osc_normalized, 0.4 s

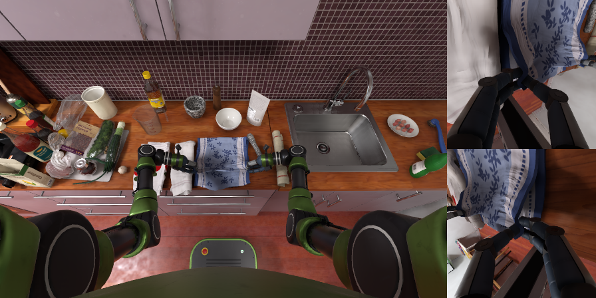R 491 -129 948, 2 59 -81, 1 -81 -59, 0, tips 0 -8 145, 12 4 147, -12 3 148. L 488 143 950, 2 -56 -83, -2 -83 56, 0, tips 0 7 145, 12 -4 147, -12 -3 147. Base. Head 0 60. Camera 101 0 1828, 50 0 -87, 0 -100 0

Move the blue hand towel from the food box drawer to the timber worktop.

[-0.158, -0.007, -0.122, 0.001, 0.036, 0.000, 1.00, 0.000, 0.000, 0.000, 0.000, 0.000, 0.000, 0.000, 0.000, 0.000, -0.197, -0.014, -0.084, 0.134, 0.031, 0.013, 1.00, 0.000, 0.000, 0.000, 0.000, 0.000, 0.000, 0.000, 0.000, 0.000, 0.000, 0.000, 0.000, 0.000, 0.000]
